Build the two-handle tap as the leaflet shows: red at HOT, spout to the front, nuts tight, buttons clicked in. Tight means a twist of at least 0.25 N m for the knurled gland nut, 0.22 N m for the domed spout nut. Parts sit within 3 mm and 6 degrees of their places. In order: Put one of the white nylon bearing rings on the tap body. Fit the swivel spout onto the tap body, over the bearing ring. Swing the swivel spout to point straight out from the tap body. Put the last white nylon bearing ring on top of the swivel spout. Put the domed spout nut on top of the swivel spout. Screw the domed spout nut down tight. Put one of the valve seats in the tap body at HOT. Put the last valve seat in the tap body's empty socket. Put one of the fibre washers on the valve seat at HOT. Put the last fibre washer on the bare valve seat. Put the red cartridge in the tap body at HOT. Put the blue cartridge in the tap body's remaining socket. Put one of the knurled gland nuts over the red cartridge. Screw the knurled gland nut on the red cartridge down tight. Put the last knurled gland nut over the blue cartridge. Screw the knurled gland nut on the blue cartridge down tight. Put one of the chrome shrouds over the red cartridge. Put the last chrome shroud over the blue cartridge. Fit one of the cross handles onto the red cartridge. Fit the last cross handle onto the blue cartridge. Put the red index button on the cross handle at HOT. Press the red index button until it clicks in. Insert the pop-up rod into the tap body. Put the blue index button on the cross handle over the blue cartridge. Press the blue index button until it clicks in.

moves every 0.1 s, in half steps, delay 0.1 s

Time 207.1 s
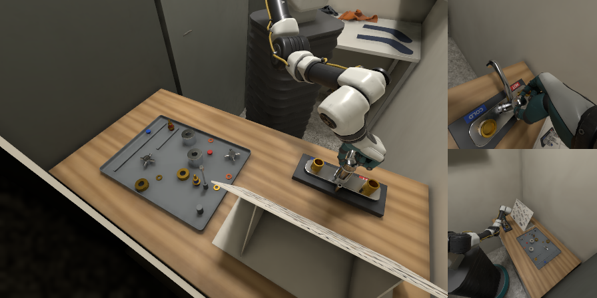C550 R586616339500600500599500489015t515525624i515567625m507544570r490540561l479539556e551573417

Rm500500497r500500497l500500498
hold
Rm500500497r499501498l500501498
hold
hold
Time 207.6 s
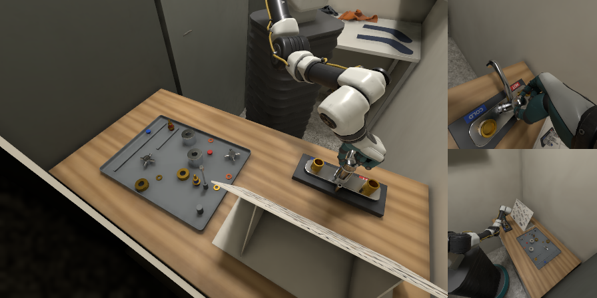C550 R586616339500600500599500489015t515525624i515567625m507544565r490540558l479540553e551573416

Rm500501498r500501499l500501499
hold
hold
Rr500501499l500501499
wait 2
Rt501513497i502488497m500500501r500500501l500500501
Rt500499500i500501500m500500502r500499502l500499502
Rt499495500i500505500m500500503r500499503
Rt495496500i505503500l501499502
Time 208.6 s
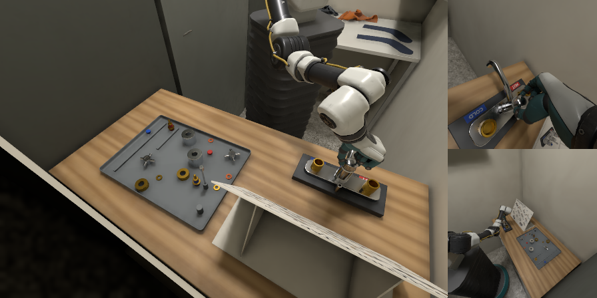C550 R586616339500600500599500489017t516524624i515569625m507545564r490541557l478541552e551573416

Rt488500500i512499500m500500502r500500502
Rt483505500i516494500m500500502r500500502l501500502
Rt485508500i514492500
Rt494510500i505491499m500500502
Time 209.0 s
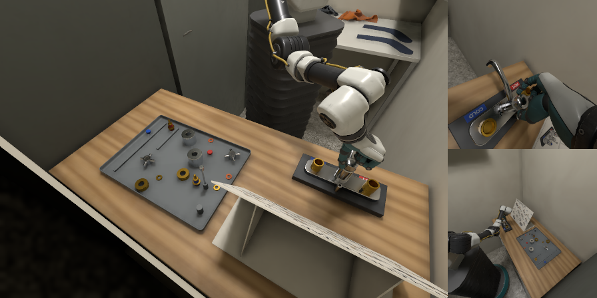C550 R586616339500600500599500489015t498525624i532566626m507545567r490541560l479541555e551573416

Rt505513500i497488498r500500501l500500501
Rt511515499i491485496
Rt514511500i493489497
Rt513510499i493490496m500500501
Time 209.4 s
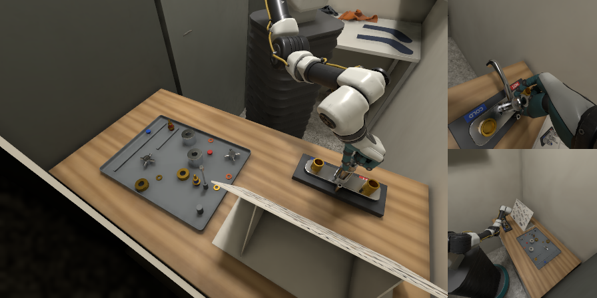C550 R586616339500600500599500489006t499531625i530559625m507545569r490541561l479541556e551573416

Rt514510499i493490496r500500501
Rt515510498
Rt516511497i493491495
Rt517512497i492491495
Rt518512497l500500501
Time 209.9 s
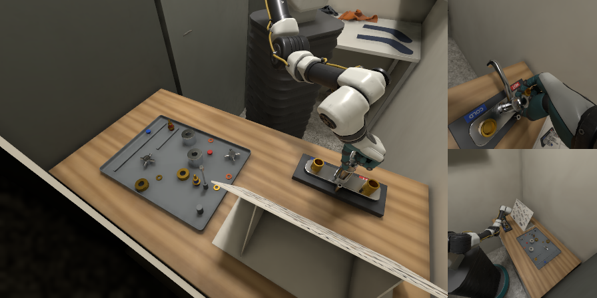C550 R586616339500600500599500490008t499529624i527560625m507545570r490541562l479541556e551572416

Rt519513497i493489496
Rt520514497
Rt511515496i496488496
Rt505509498i498494498
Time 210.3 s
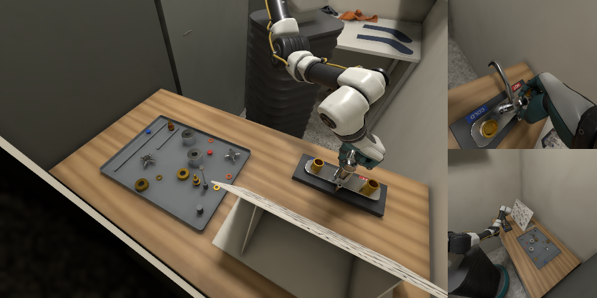C550 R586616340500600501600500490014t511525624i519564625m507545570r490541562l478541556e551573417

Rt498496500i498505500
Rt498492500i498509500
hold
Rt499496500
